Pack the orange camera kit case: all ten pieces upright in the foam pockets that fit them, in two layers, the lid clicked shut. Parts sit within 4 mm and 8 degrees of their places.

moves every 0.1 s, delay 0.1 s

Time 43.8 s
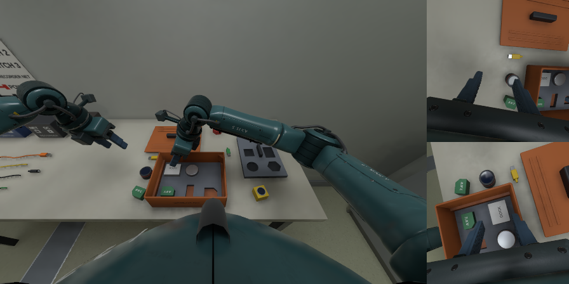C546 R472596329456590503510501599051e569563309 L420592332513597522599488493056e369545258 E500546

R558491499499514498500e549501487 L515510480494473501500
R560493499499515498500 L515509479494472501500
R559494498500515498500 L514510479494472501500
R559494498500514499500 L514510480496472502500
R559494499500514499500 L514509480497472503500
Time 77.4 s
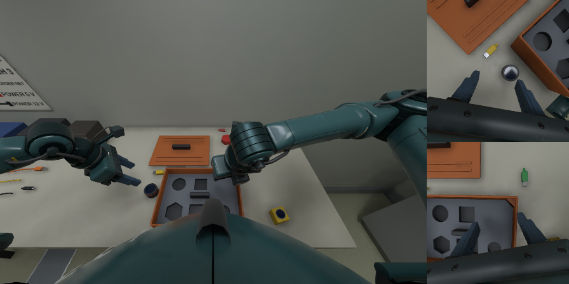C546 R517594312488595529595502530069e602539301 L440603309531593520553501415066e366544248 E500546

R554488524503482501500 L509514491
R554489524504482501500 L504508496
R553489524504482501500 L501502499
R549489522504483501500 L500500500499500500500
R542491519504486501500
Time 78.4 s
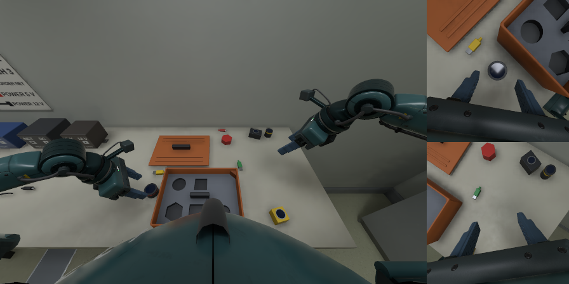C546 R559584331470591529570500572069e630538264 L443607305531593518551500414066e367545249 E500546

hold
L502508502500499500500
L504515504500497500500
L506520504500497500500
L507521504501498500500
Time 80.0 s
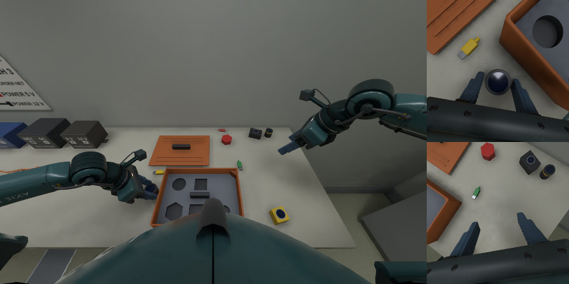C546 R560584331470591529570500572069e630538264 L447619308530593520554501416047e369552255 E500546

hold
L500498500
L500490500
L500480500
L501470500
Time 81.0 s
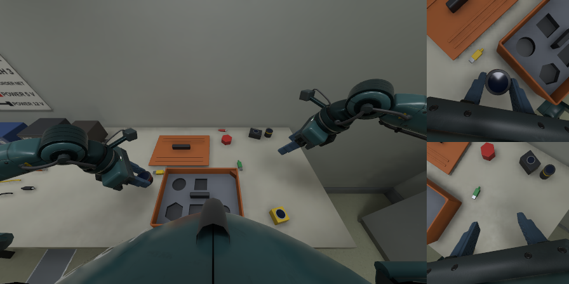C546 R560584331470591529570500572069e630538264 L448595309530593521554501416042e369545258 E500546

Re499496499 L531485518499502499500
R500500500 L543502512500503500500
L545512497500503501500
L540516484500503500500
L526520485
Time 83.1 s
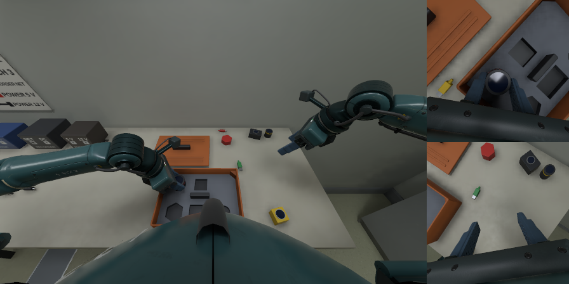C546 R560585331470591529570500572069e630538264 L472609310531593518549500413042e382560279 E500546

L500505500
L500504500
hold
hold
R492504507 L500500500500500500514
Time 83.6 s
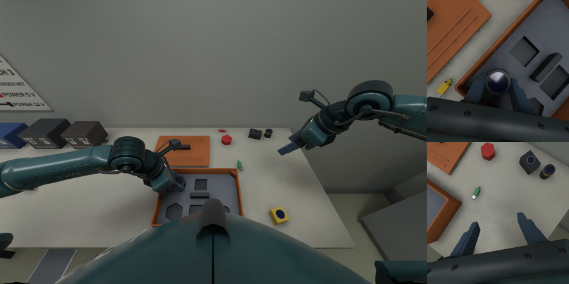C546 R560585331470591529570500572069e630538264 L472610310531593518549501413042e382561278 E500546

R483509516 L500499500500500500511
R474514526 L500491500
R467517533500501500500e477502544 L500480500
R462520537 L496470503
R459520540 L490465507500499499500
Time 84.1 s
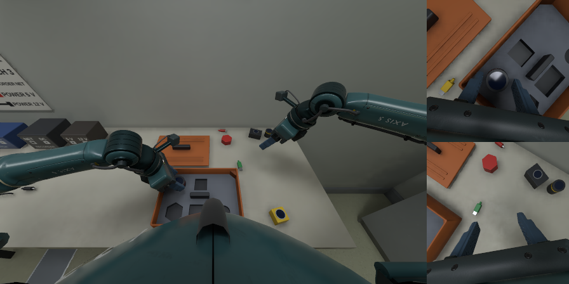C546 R544592346470591529570500571069e619539284 L471602310531593518549501413053e381557279 E500546

R458521540500501500500 L477469515501496499500
R459521539 L464477523501494499500
R462520537 L456484527501494499500
R467519532501501500500 L453489529501494498500
R477517523 L453492529501493498500
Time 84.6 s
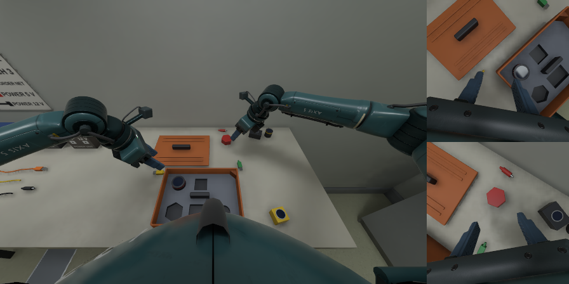C546 R523604366471591528571501570069e596545303 L452590322531592523557501418053e372549267 E500546

R486513515 L453492529501493499500
R494507507 L453492529501493499500
L454492528502493499500
R500500500 L460493525502494499500
L466494521501495499500
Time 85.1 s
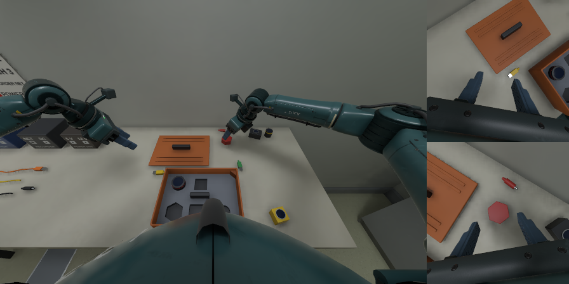C546 R519608370471591529571500570069e591547306 L427586338531591528567500426053e369545259 E500546

L474496516501496499500
L482497511
L491499505500499500500
hold
hold
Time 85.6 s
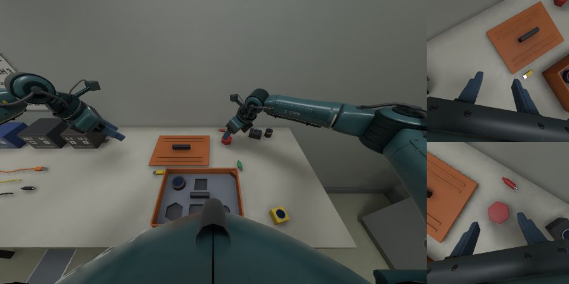C546 R519608370471591529571500570069e591547306 L419584343531590530570500429053e369545259 E500546

L500500500
hold
R499504502500501500500
R496510504499503500500
R494516506499503500500
R493520507500502500500
R494520506
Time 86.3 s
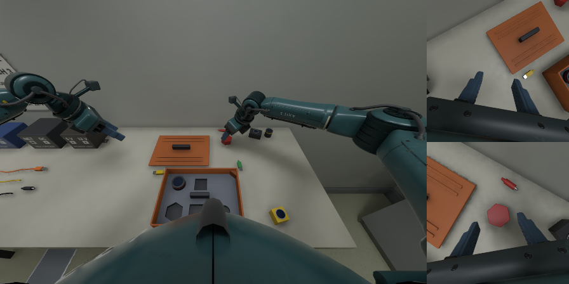C546 R518613372472591529574501568069e587551307 L419584343531590530570500429053e369545259 E500546

R495516505500501500500
R497511503
R498505501
R500501501
hold
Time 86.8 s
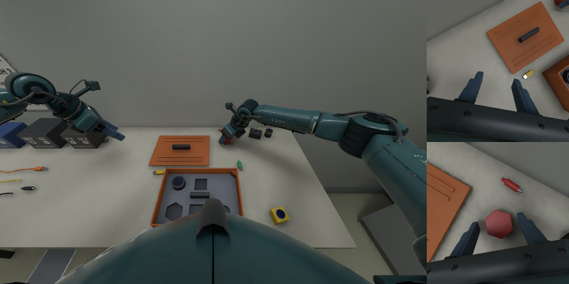C546 R516619374472591530575501567069e584553308 L419584343531590530570500429053e369545259 E500546

hold
R500500500500500501465
hold
R500500500500500500500
hold
hold
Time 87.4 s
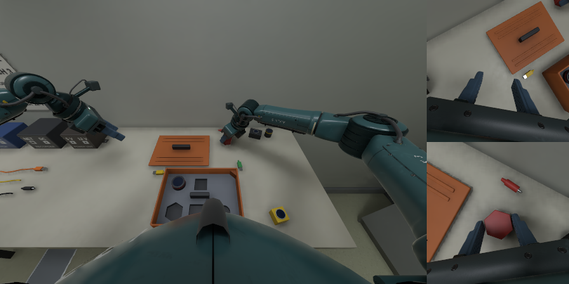C546 R516619374472591530575501567046e584553308 L419584343531590530570500429053e369545259 E500546

hold
R500493500
R500483500
R500471500
R500461499e506477501
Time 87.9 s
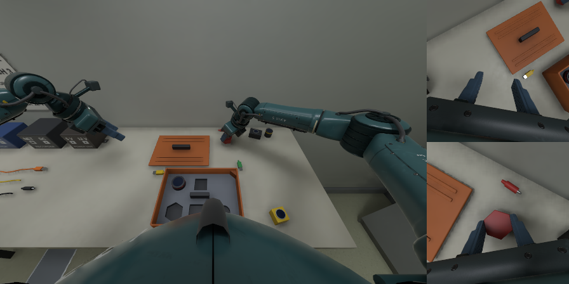C546 R516614374472591530575501567045e586550308 L419584343531590530570500429053e369545259 E500546

R496458491500496499500 Le500496501
R490461479499490497500
R482471465498484496500
R475484453498479496500
R471493446498476497500
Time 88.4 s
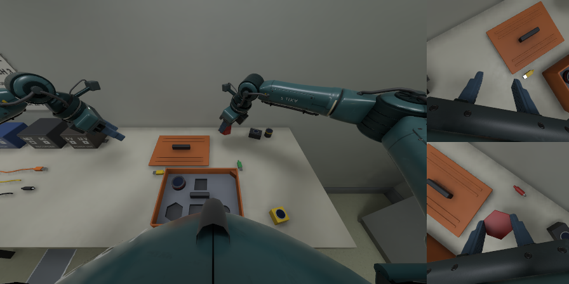C546 R510595362471593523561499579045e588540308 L419584343531590530570500429053e369544259 E500546

R471498443497475497500
R470500442497474498500
R469500442498473499500
R470500442498473500500
R470499442498473501500
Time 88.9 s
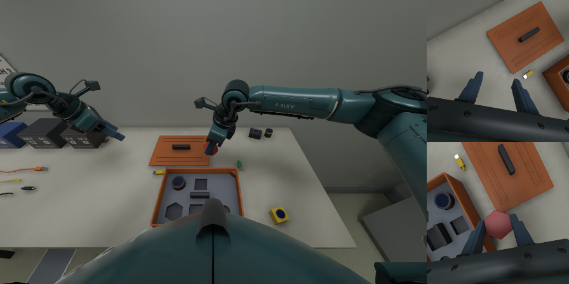C546 R493594331467594505516500599045e582540310 L419584343531590530570500429053e369544259 E500546

R469499442498473502500
R470499443499474503500
R472500445499475504500e475503506
R473502449499477505500 Le500500500
R478508457499481504500
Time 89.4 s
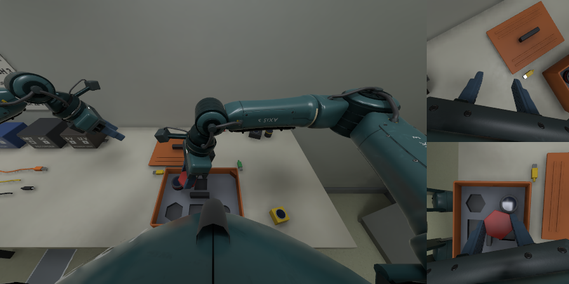C546 R477592300465593486467501594045e569540314 L419583343531590530570500429053e369543259 E500546

R484516470499487504500
R491522483499492503500
R496521494
R499516498
R500507500
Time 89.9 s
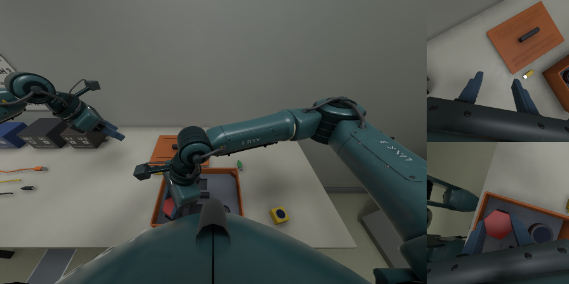C546 R470603288464591479451500587045e563549313 L419584343531590530570500429053e369544259 E500546

hold
hold
hold
R500501500
R499503500500500499500
R499505500
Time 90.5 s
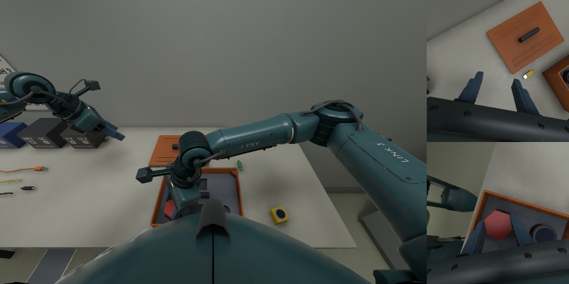C546 R470604288464591479451500587045e563549313 L419584343531590530570500429053e369544259 E500546

R499505500
R499505500
R500505500
R500505500
R500505500
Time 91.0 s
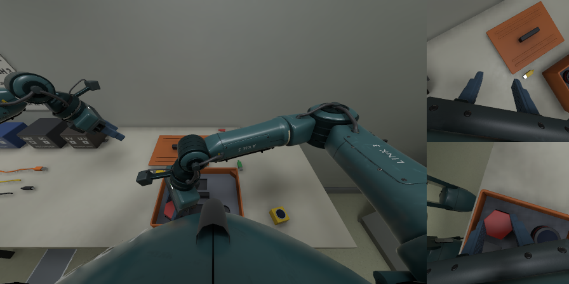C546 R470607288464591479451501587045e563550313 L419584343531590530570500429053e369544259 E500546

R500506500
R500506500
R500504500
hold
hold
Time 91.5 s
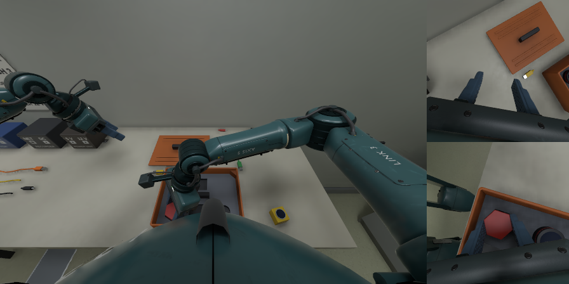C546 R470609288464591479451501587045e563552313 L419584343531590530570500429053e369544259 E500546

R500500500
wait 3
R500500500500500500514 L500500500500500500509
R500500500500500500507
hold
hold
R500496500
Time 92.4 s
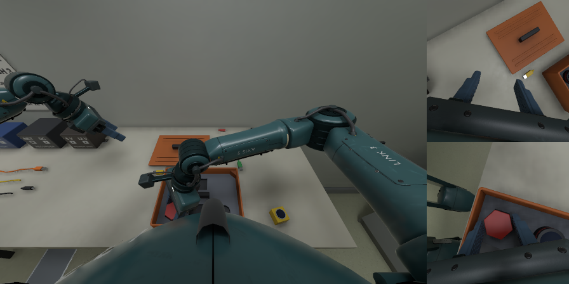C546 R470609288464591479451501587052e563552313 L419584343531590530570500429062e369544259 E500546

R500487500
R506480503501503499500
R520477510501508497500
R535478518500512497500 L504500498
R545485523500515497500 L514501494500501501500
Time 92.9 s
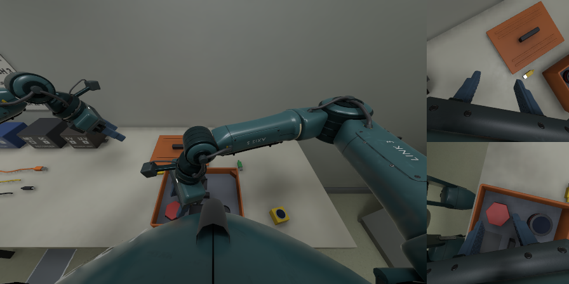C546 R478599293465592484461501592052e571545313 L420584343531590530570500429062e369544259 E500546

R551489526501518497500 L524503490500503501500
R553491527501519497500 L535504485500505500500
R553492527501519497500 L543505481499505500500
R553492527501519498500 L550506478499506501500
R554492527501519499500e547490468 L553506477499507501500
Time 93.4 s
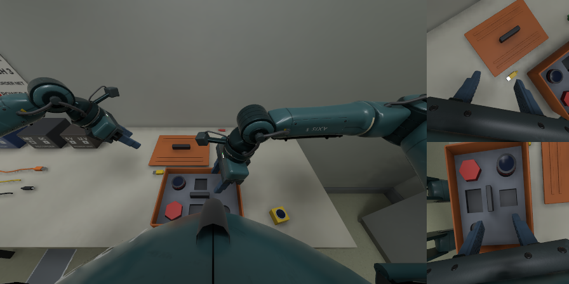C546 R507594307466594498496500600052e600540301 L440587334532591527564501423062e371546264 E500546

R554493527501519499500 L555506476500507500500
R553493527501518499500 L554506476500507500500
R553492528501519500500 L554507476499507500500e520509533
R553492528501519501500 L554506476499507500500
R553492528502519501500 L555506476499507501500
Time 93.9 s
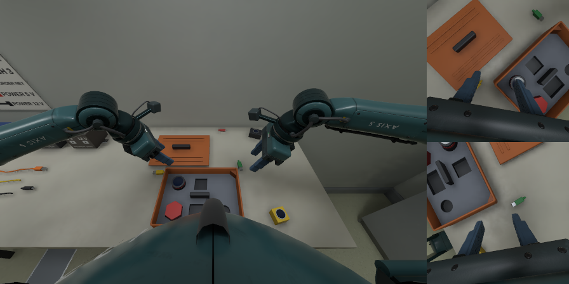C546 R537589322467594512532499595052e621537281 L469590320534591522553501415062e381552280 E500546

R552492527502519501500 L554506476500507501500
R553492527502518502500 L554506476500507500500
R551492526501518503500 L554506475500507500500
R546492524501516503500 L555506476500506500500e551508533
R538494520501513503500 L555506477500506500500
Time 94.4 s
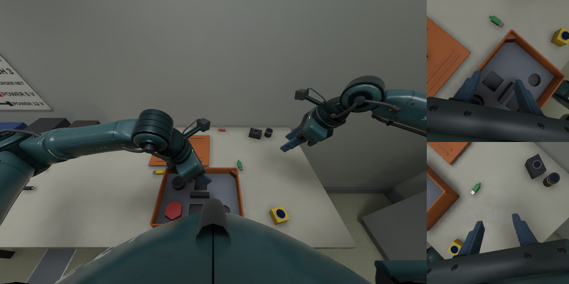C546 R566585337469592525562499579052e630538265 L500593307536592518542501409062e405558301 E500546

R527496514502510502500 L553506476500507499500
R518497509501506501500 L553506475499507499500
R508498504500503500500 L554506476500507500500
R502500501 L554506477500507500500
L551507478500506499500
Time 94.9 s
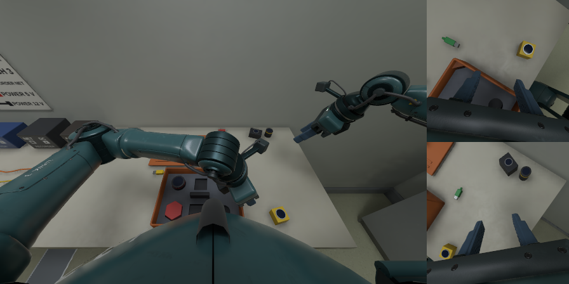C546 R574583341470591530570500572052e631538262 L529596293538592513530501405062e438562310 E500546

L546510479500506499500
L539515484500505499500
L529519489500503499500
L515521495
L504517500
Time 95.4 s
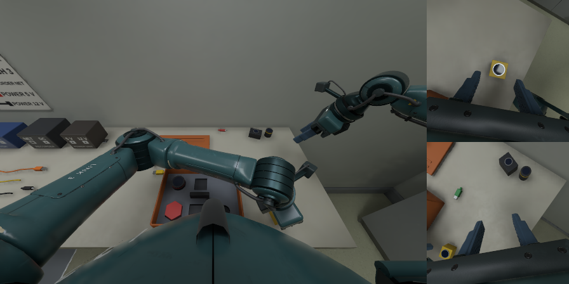C546 R574583341470591530570499572052e631538262 L548605285539591510523501403062e456566307 E500546

L500509501
hold
hold
L502507501500501500500
L505514502
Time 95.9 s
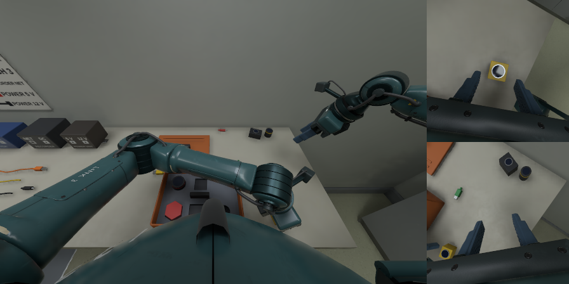C546 R574583341470591530570499572052e631538262 L548608286540591510522501403062e456567307 E500546

L508519502
L508520502
L507517502
L506513501
L503507500
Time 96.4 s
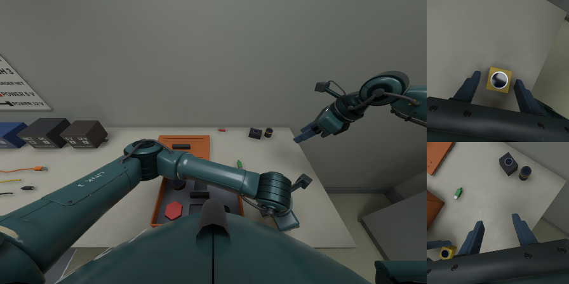C546 R574583341470591530570499572052e631538262 L552617287540591510522501402062e458571305 E500546

hold
hold
hold
L500500501501500500466
hold
hold
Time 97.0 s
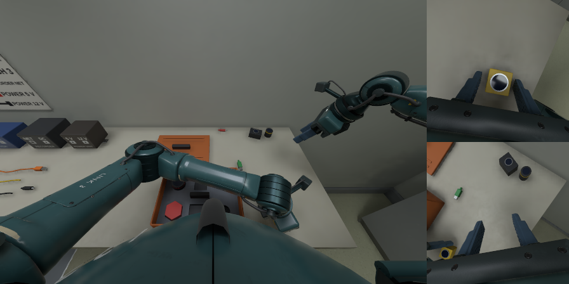C546 R574583341470591530570499572052e631538262 L553618287540591511522502402049e458571305 E500546

hold
hold
hold
L500498500
L500489500
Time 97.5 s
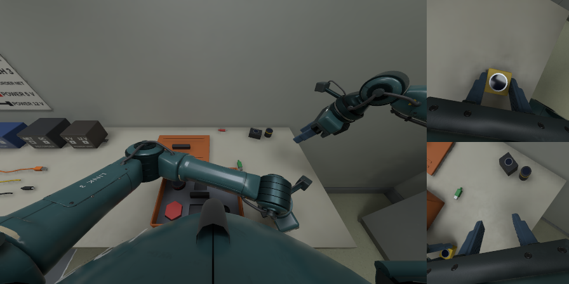C546 R574583341470591530570499572052e631538262 L553618287540591511522502402039e458571305 E500546

L501477500
L501466500
L497460500499498500500
L487460504498492501500
L475464509498484503500
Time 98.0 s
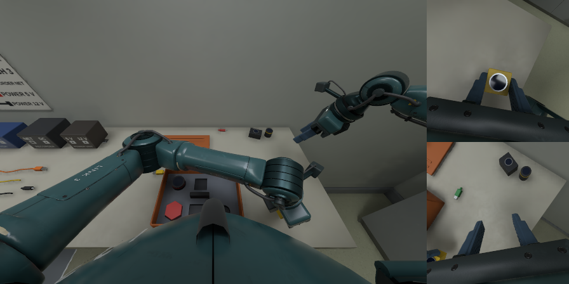C546 R574583341470591530570499572052e631538262 L550600288539591512527501404039e458564308 E500546

L463475514497478504500
L456488516497473504500
L453496517498471504500
L453499517499471504500
L454499517500471503500e470488504
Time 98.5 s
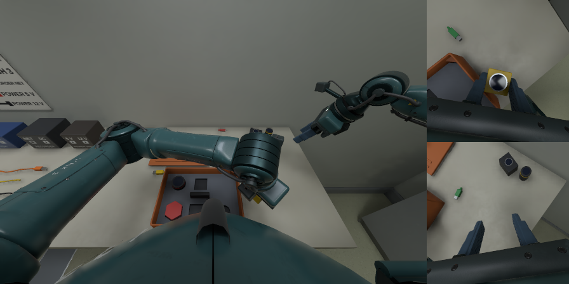C546 R574583341470591530570499572052e631538262 L529593295526594522566499425039e448561310 E500546

L453500517501470502500e467478505
L453500518502471501500e465476503
L453500517503471500500e464475501
L454501517504471499500e466482497
L457505516504473499500e467485495
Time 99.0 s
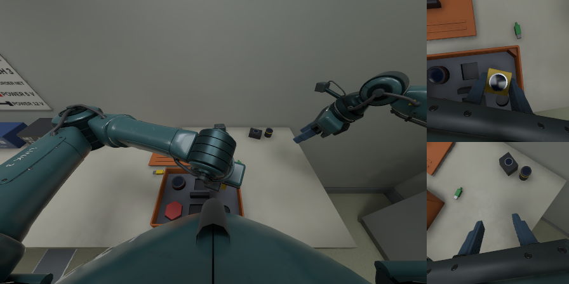C546 R574583341470591530570500572052e631538262 L501593306508593537597501476039e425550311 E500546

L466512512504480499500e475492494
L477519508503486499500e482504494
L488522504
L497520501501498500500
L500512500
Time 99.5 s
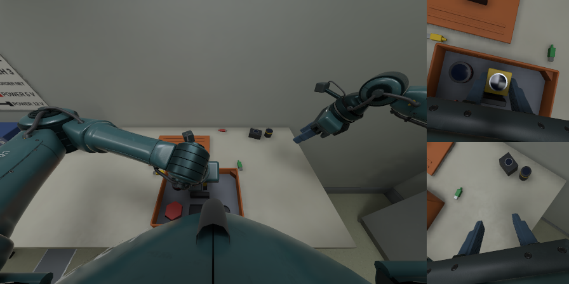C546 R574584341470591530570499572052e631538262 L490602310501591542600500499039e417551308 E500546

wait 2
L500500500
hold
L500503500499500500500
L500505499
L500505499499501501500
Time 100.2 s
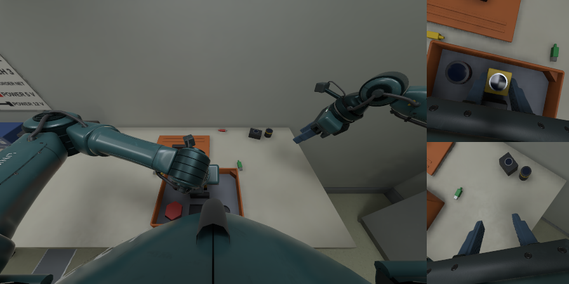C546 R574584341470591530570499572052e631538262 L490604310501591542600500499039e417553308 E500546

L500505500
L500505500
L499505500
L500506500
L500506500
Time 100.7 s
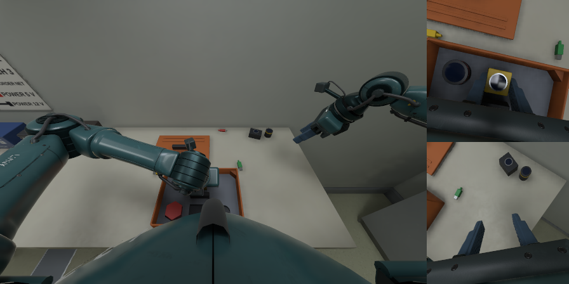C546 R574584341470591530570499572052e631538262 L490607310500591541600501498039e417554308 E500546

L500505500
L500505500
L500503500
hold
hold
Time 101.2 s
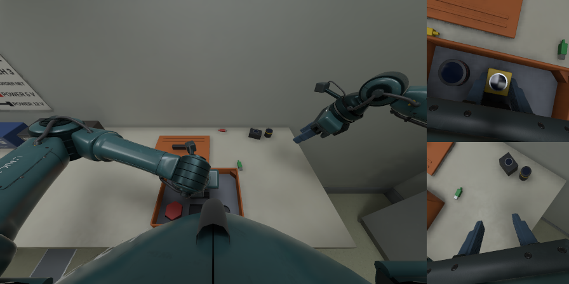C546 R574584341470591530570499572052e631538262 L490609310500591541600501498039e417555307 E500546

R500505511500499500504 L500501500499500500515
R500511522500497500500 L500500500499500500510
R500518534500496500500e489502528 L500492500
R500522543500495500500e483502537 L498481501
R499524550500494500500 L488475506500504499500
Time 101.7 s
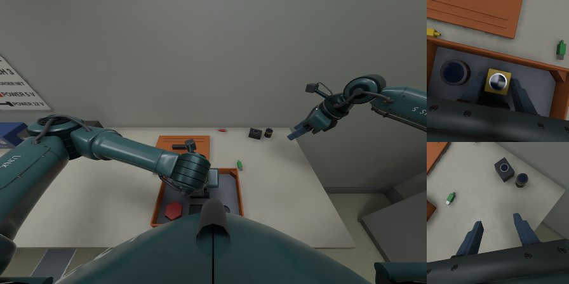C546 R574591355468591527565500576056e626539274 L490605310500591541600501498049e416553308 E500546

R499526553500494500500 L475476512499508499500
R499525550500495500500 L463480517498511500500
R499523543500496500500 L456485520499514500500e440481464
R498520530501497500500 L452488522499515499500e442482455
R496515518501498500500 L451490522499515499500
